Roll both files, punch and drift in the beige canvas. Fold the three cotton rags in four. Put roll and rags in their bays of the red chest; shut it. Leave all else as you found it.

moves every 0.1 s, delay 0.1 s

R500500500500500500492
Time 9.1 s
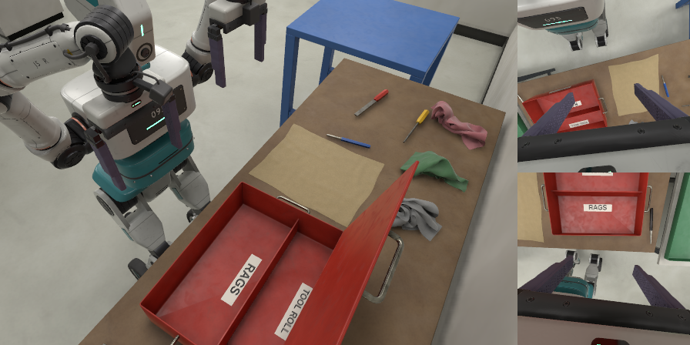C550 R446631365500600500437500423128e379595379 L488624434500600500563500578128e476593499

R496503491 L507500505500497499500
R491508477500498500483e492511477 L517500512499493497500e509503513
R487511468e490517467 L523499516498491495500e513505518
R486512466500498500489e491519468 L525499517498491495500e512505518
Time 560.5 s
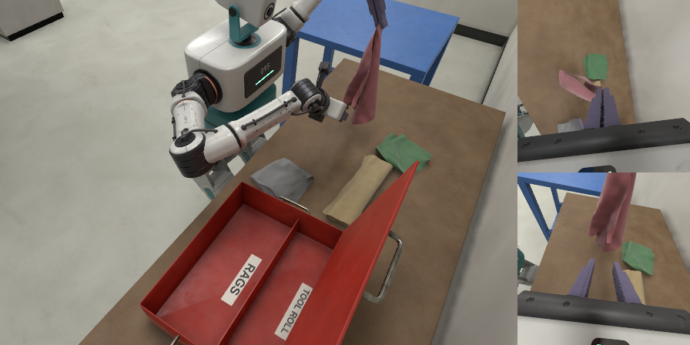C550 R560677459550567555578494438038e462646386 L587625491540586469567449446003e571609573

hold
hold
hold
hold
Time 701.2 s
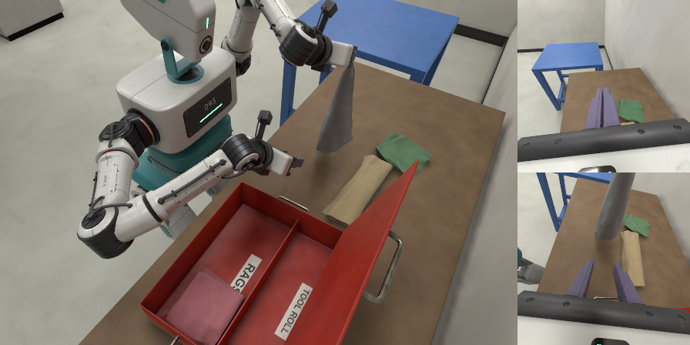C550 R523677412549567556579493439042e426651340 L559626457559547566578486439002e496596484

hold
hold
hold
hold
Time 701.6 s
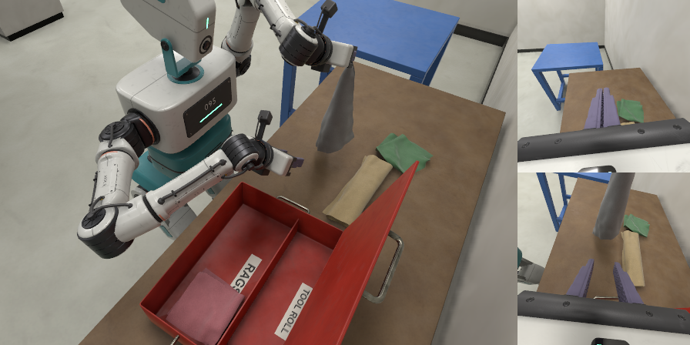C550 R523677412549567556579493439042e426651340 L559626457559547566578486439002e496596484

hold
hold
hold
L500500500500503500500
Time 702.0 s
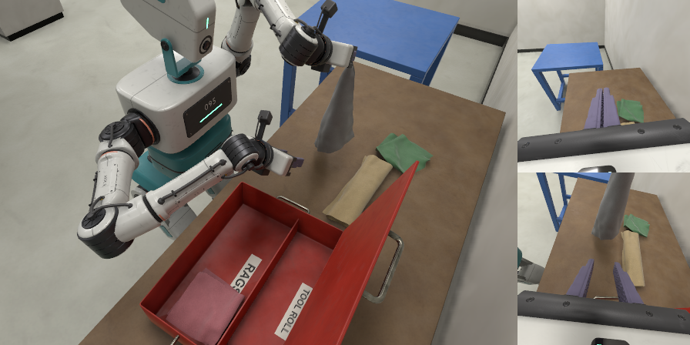C550 R523677412549567556579493439042e426651340 L559626457559547566578486439002e496596484

L500500499500505500500
L499500499500506500500e502496512
L499500499500507500500
L500500499500509500500
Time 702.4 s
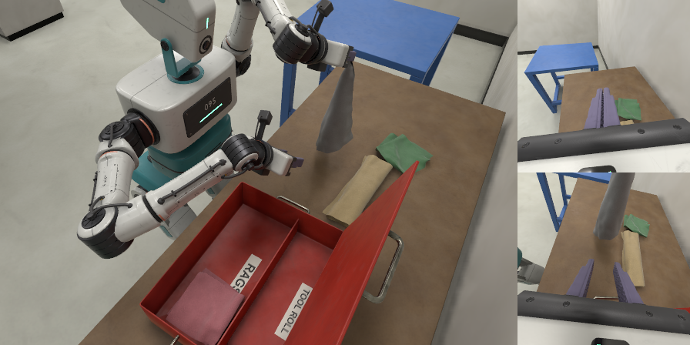C550 R523677412549567556579493439042e426651340 L559626456565547561573486433002e496594487

L500500498500510501500
L499500498500510501500
L499501498500510500500e506496519
L499500499500511500500e511498522
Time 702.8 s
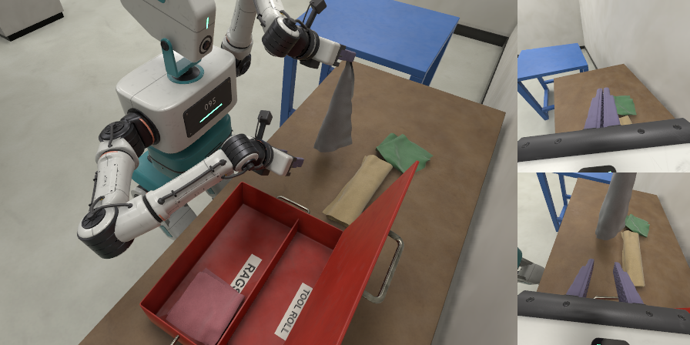C550 R523677412549567556579493439042e426651340 L559626455573547550562486423002e496592494

L500500499500512500500
L499500498500513500500e510499524
L499500497500514500500e515501525
L500500498500514501500
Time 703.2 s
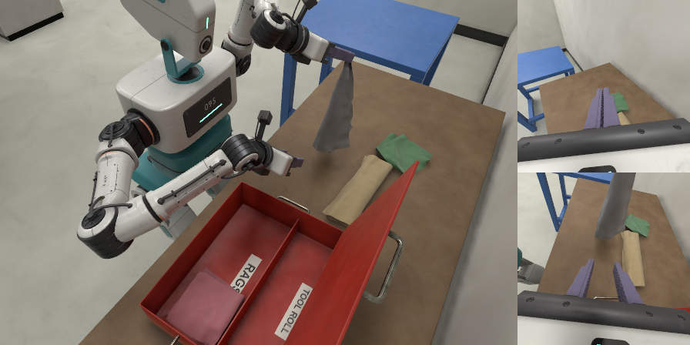C550 R523677412549567556579493439042e426651340 L558626455581546535546486412002e500591504

L499500498500514501500e513504526
L498500497500515500500e517506527
L499500497500516500500
L499500498500516500500e518510528
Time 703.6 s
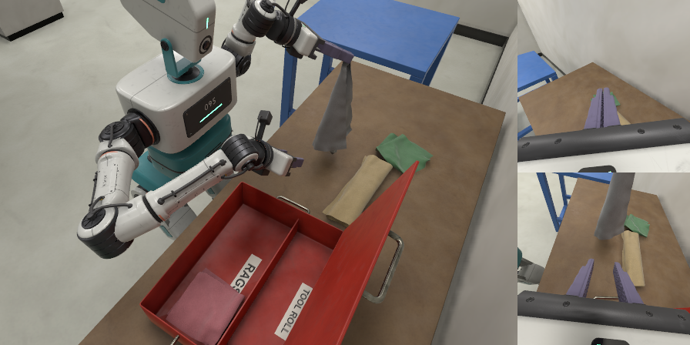C550 R523677412549567556579493439042e426651340 L558626453587547516525486404002e507593516

L499500498500516500500e523514527
L500501497500517500500e524517526
L500500497500517500500e525519526
L499500497500517500500e525522525
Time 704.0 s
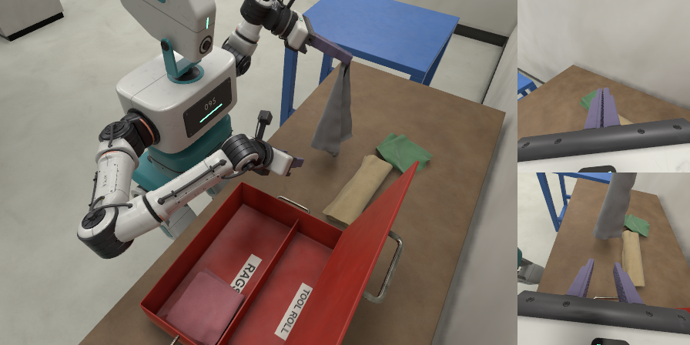C550 R523677412549567556579493439042e426651340 L557626452588547493500486401002e516598528

L499500497500517500500e523524524
L499500497500518500500
L499500497500518500500e518526525
L499501497500518500500e519529522
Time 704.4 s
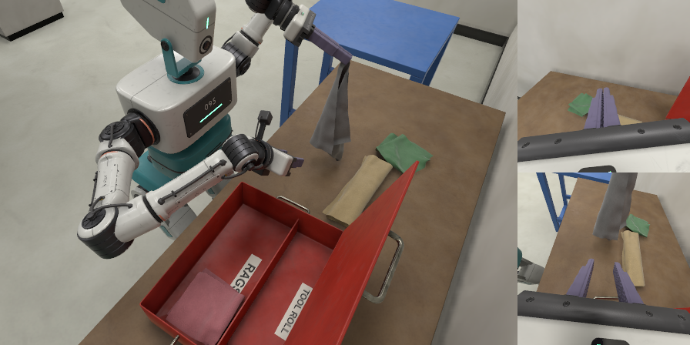C550 R523677412549567556579493439042e426651340 L557626451583547470473486405002e525609539

L499501497500518501500
L499500497500518500500
L499500497500518500500
L499501497500518500500
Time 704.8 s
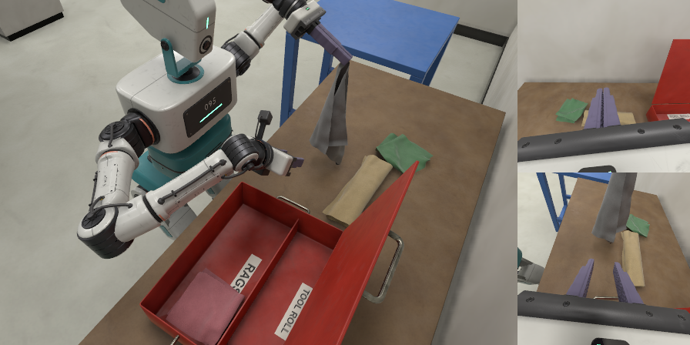C550 R523677412549567556579493439042e426651340 L556626450573547451451486414002e532621549

L499501497500518500500
L498500497500518500500
L499499497500518500500
L499500498500517500500
